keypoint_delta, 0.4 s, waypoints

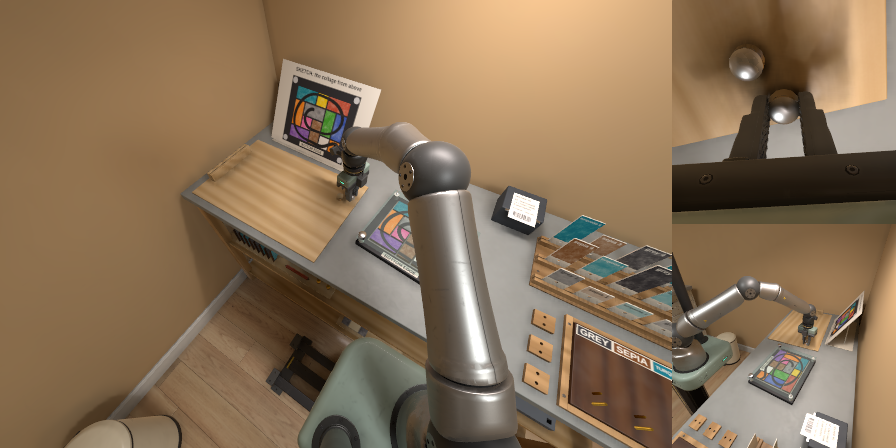R 56 659 581, 0 100 0, 66 0 75, 23. Base. Camera 690, 0 82 57, 100 0 0

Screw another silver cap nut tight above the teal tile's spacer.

R523451500521500512479501485
